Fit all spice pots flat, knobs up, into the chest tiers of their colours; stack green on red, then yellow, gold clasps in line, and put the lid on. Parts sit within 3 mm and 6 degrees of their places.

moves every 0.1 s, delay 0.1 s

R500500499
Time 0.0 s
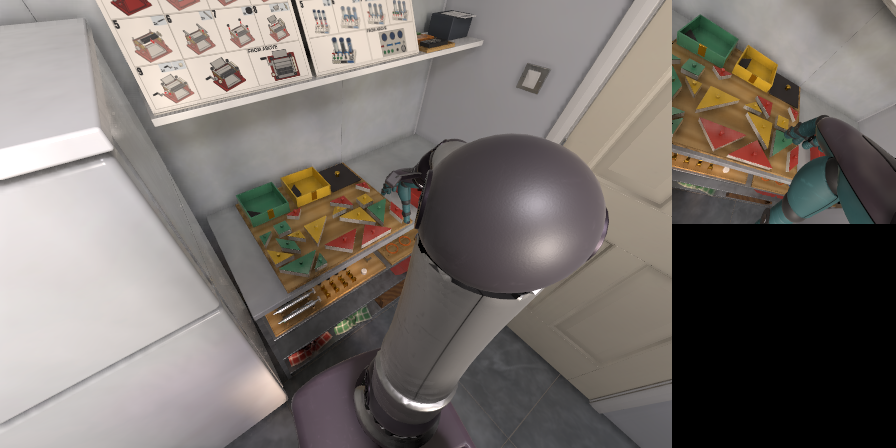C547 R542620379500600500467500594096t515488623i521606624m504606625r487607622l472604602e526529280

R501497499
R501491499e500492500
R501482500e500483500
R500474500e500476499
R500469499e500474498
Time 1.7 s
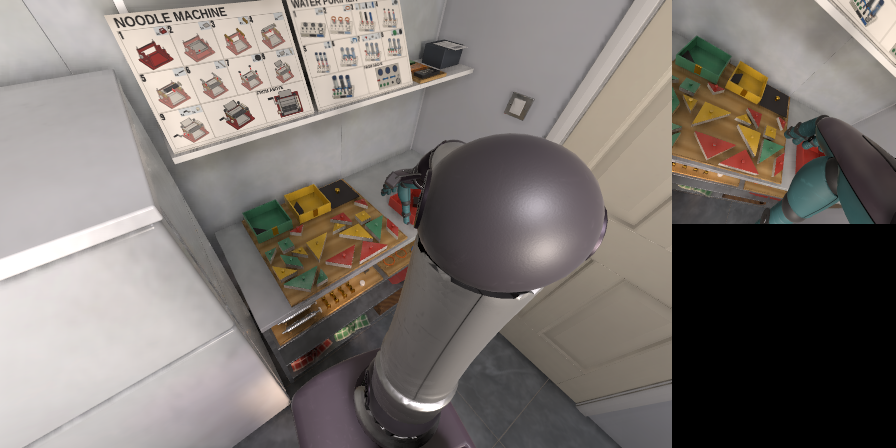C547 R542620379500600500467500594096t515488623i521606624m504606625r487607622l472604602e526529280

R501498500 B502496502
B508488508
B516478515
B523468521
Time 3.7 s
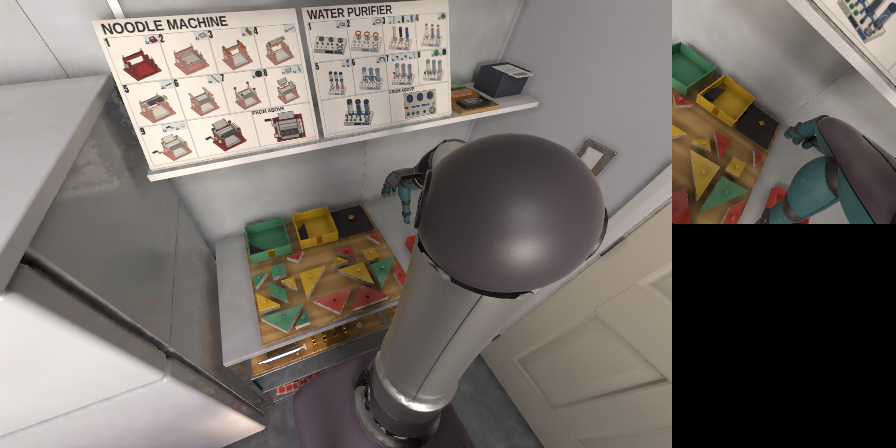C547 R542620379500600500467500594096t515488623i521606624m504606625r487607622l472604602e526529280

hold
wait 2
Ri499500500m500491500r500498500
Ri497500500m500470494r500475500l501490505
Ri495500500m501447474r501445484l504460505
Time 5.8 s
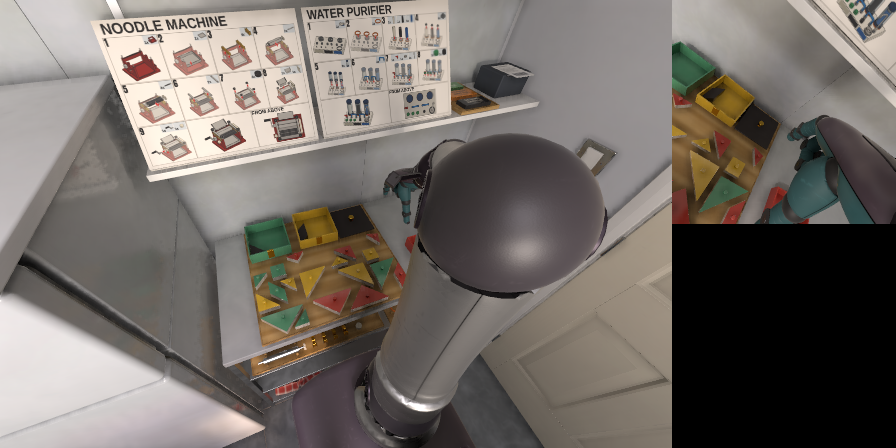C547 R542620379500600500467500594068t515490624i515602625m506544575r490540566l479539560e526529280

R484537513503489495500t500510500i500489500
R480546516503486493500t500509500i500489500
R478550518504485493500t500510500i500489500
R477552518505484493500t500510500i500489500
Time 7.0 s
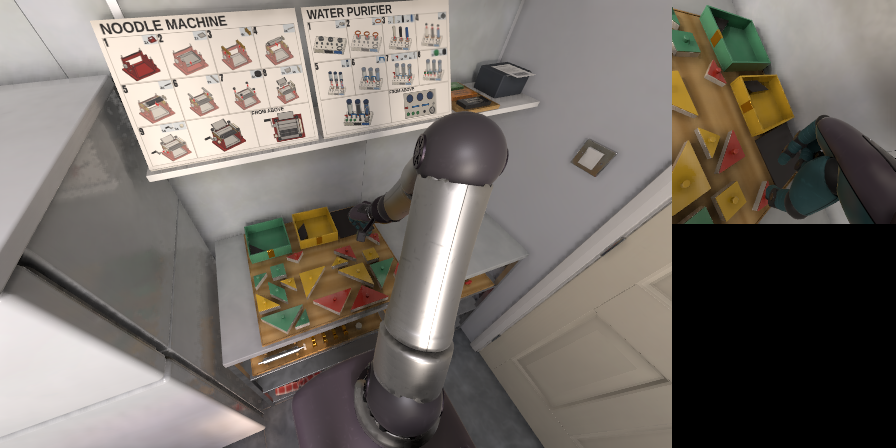C547 R522667397518597519426500567014t515524624i516563625m506544574r490540566l479539559e538544319

R482544514506486496500t499499501i498508502m500500501r500500501l500500501e479532540
R483542513506487496500e444531538
R484542512506488497500e414537536
R485541512507489497500t500498501e404545531
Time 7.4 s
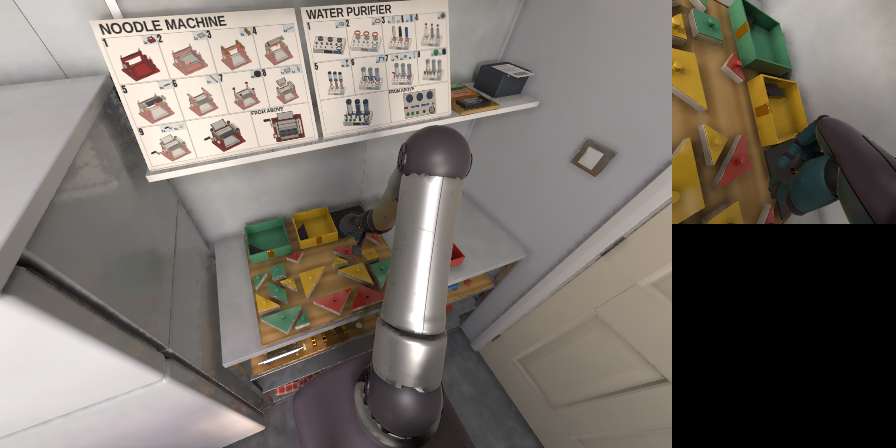C547 R517681402519594527417500556006t516531623i516560624m506544573r490540565l479539559e534555333

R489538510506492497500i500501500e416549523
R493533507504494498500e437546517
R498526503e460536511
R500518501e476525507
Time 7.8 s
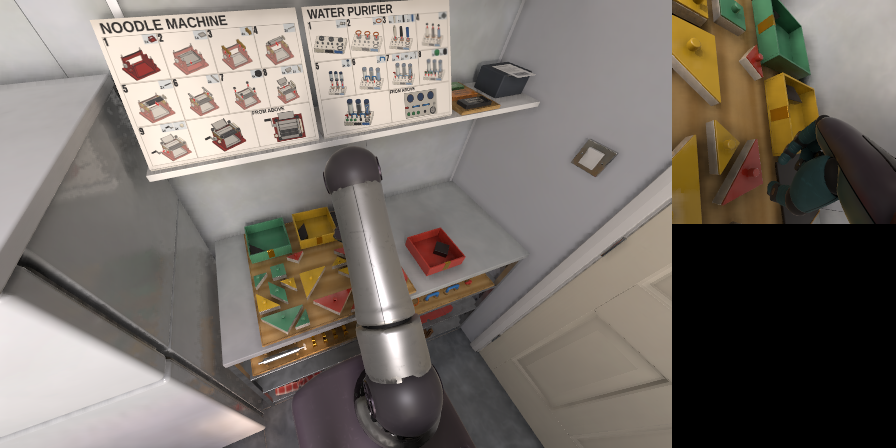C547 R512696406518592535411500545012t515527625i515565625m506544574r490540566l479539559e507570343

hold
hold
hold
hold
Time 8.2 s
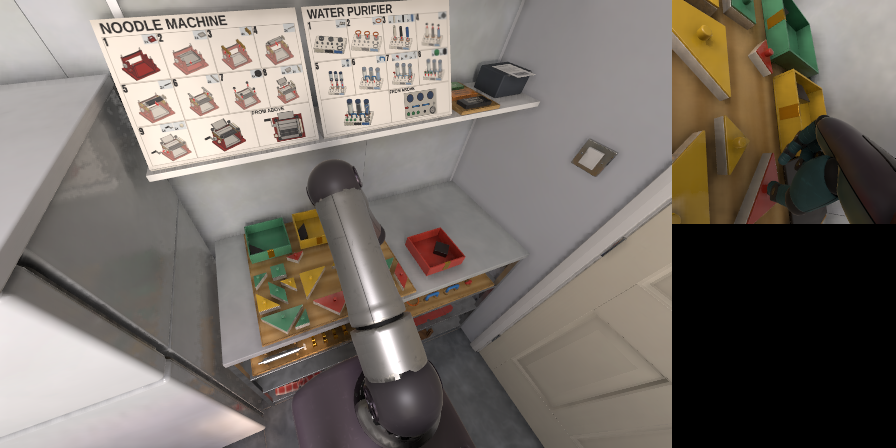C547 R512700406518592536410500544012t515527625i515565625m506544574r490540566l479539559e500576344

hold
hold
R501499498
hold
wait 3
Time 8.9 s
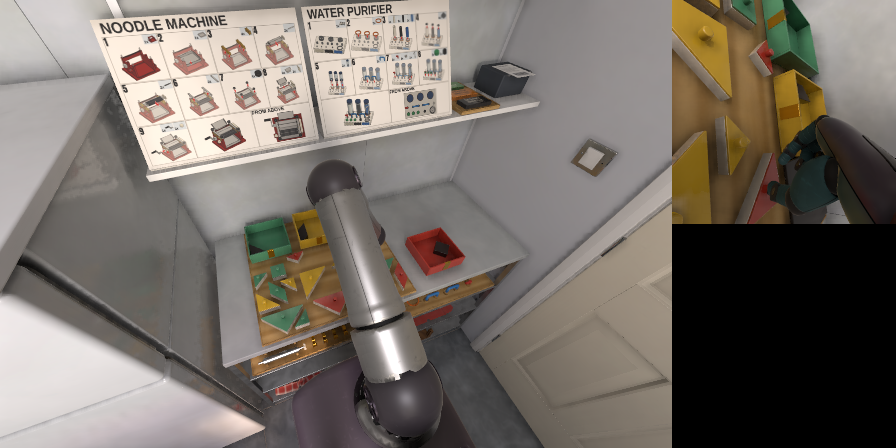C547 R512700406518591536410500544012t515527625i515565625m506544574r490540566l479539559e500576344

R501495500e496499498
R502489501e493497496
R507483506501498500500e493497496
R513483511501496500500e499498499
R515493515500496500500
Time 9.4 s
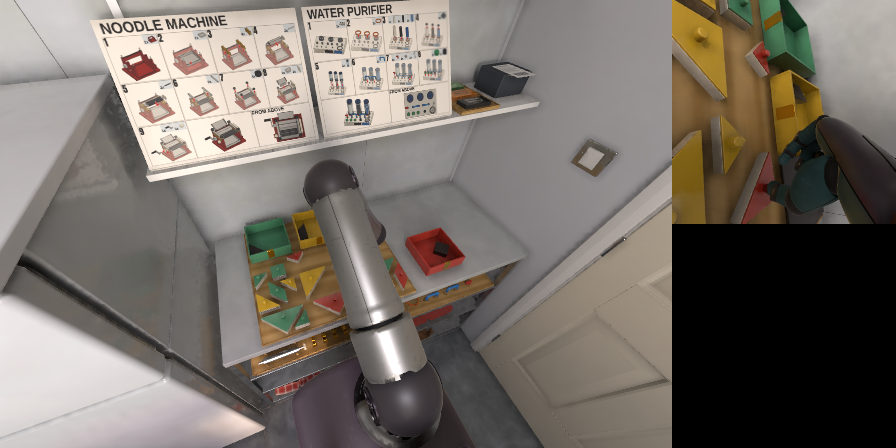C547 R512698407518591537410500543012t515527625i515565625m506544574r490540566l479539559e499575343

R514506514500496500500
R510514509
R505515504
R502510500
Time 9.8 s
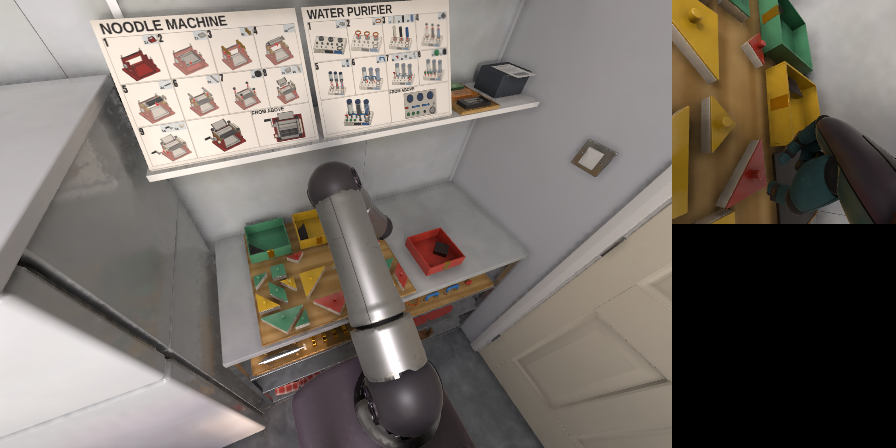C547 R517698412516591538408500539012t515527625i515565625m506544574r490540566l479539559e501578346

hold
R501501499
hold
hold
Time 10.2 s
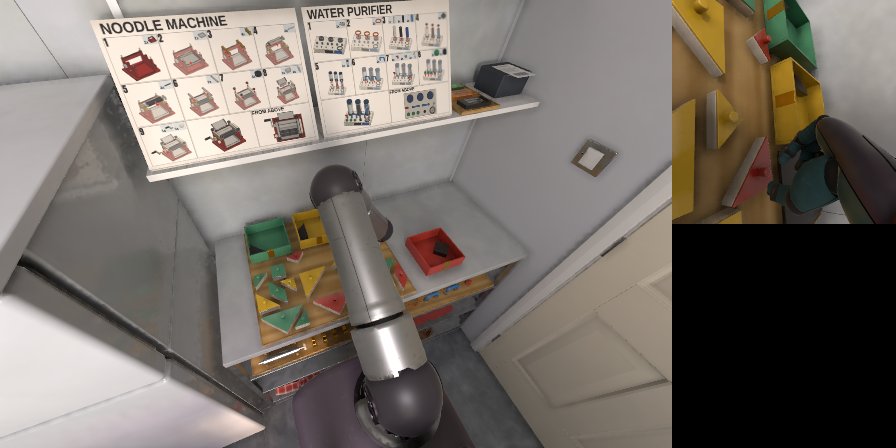C547 R517701412516591538408500539012t515527625i515565625m506544574r490540566l479539559e501581347

R500509500t500506500i500495500
R500517500499500500500
R501517499t500506500
R501511499t500506500i501495500
Rt500505500i501495500
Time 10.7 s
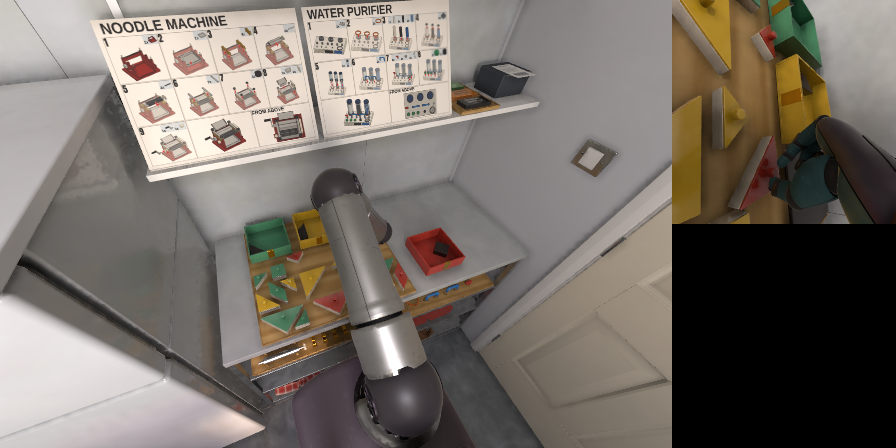C547 R517705412516592537408500539004t515533625i515561625m506544574r490540566l479539559e502584349

Rt500501499i501495500
Rt500504499i500497499
Rt500506498i500496498m500500497r500500498l500500498
Rt501508498i501495498r500500497
Rm500500497l501500497
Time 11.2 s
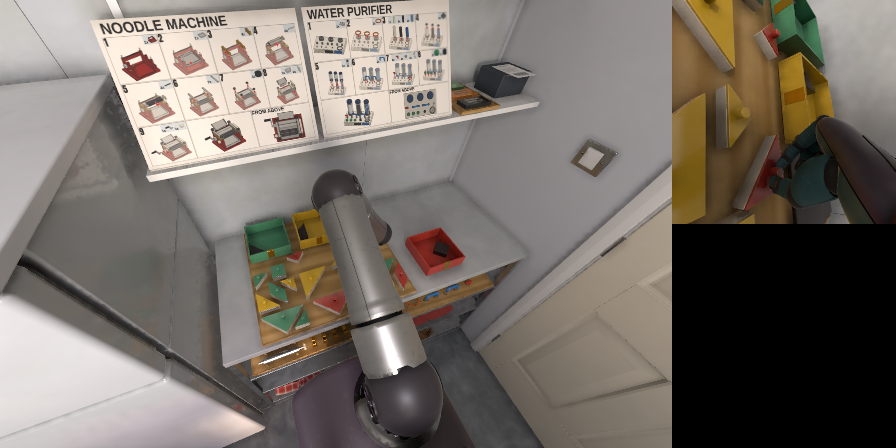C547 R517706412516592537408500539001t515535625i516558626m506544574r490540566l479539559e502585349

R500500499i501495499m500500497r500500497l501501498
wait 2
R500499499t501506499m500500499r500501498l500500499
R500494499
R500487499
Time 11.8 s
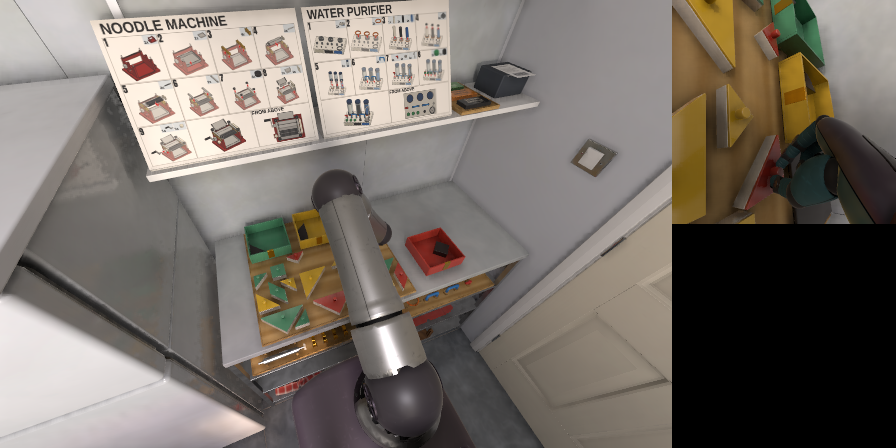C547 R517706412516592537408500539001t515535625i516558626m506544569r490540562l479540556e502585349

R501474500
R502463500
R510458501
R522461501
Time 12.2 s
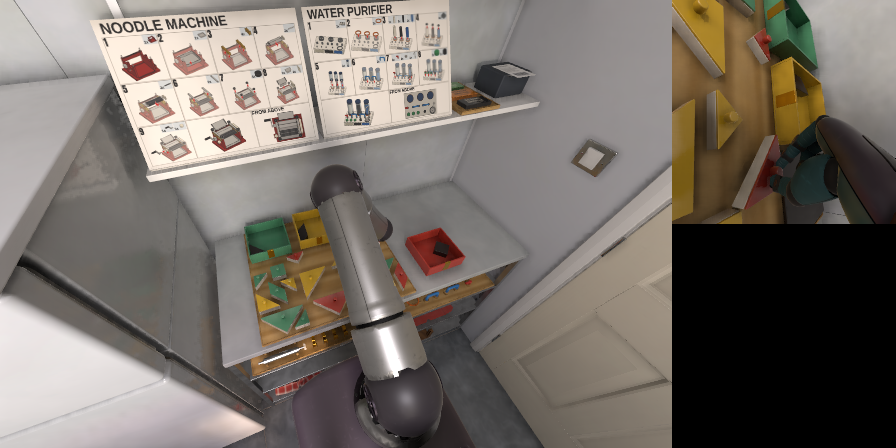C547 R517699412516592537408500539001t515536625i516559626m506544569r490541560l479540555e502579346

R542472504
R561483506500501500500e529502509
R576492509e538513516
R583497509500502500500e544519518
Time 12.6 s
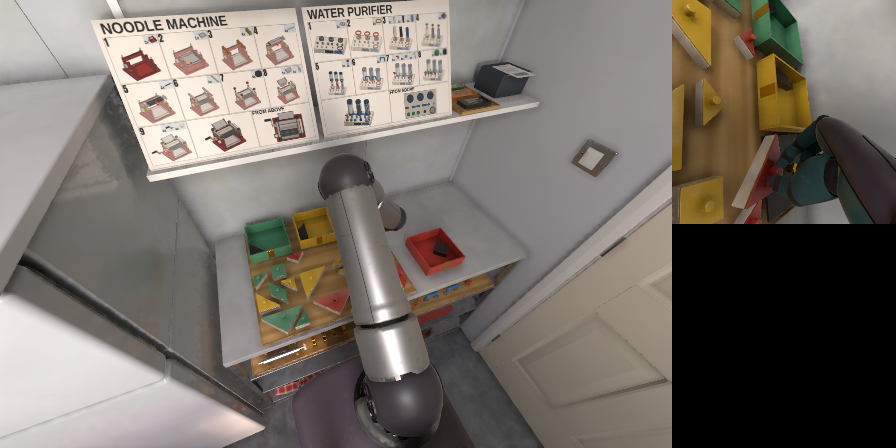C547 R528689413516591537408500539001t515536625i516559626m506544569r490541560l479540555e507574345

R586499509e549522518
R587499508e552524515
R587499508501501500500e554527513
R587499508501502500500e556529510
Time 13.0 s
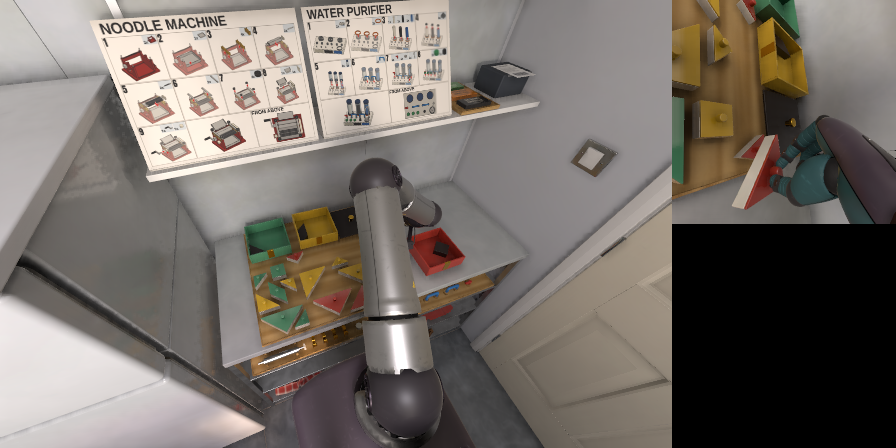C547 R556688416516592537409500541001t515536625i516559626m506544569r490541560l479540555e522580351

R586499509e558531506
R585499509500502500500e560534502
R579501508e558536498
R570503506
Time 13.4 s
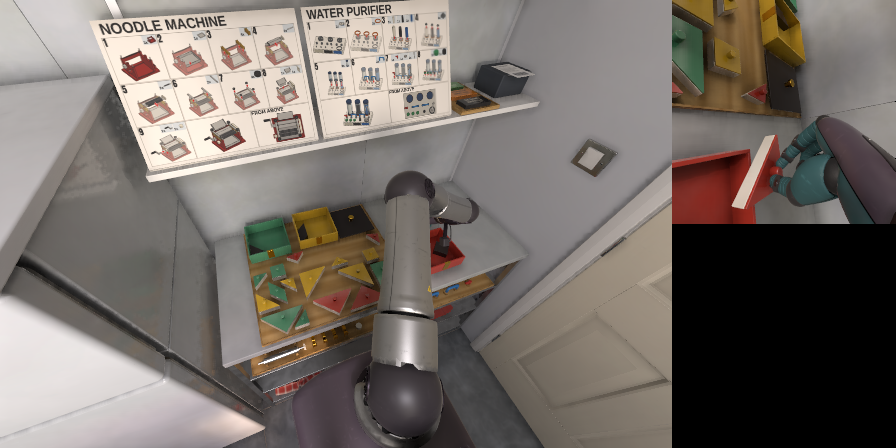C547 R582688419517591537409500542001t515536625i516559626m506544569r490541560l479540555e542590353

R551504504501501499500
R532505501
R514503500
hold
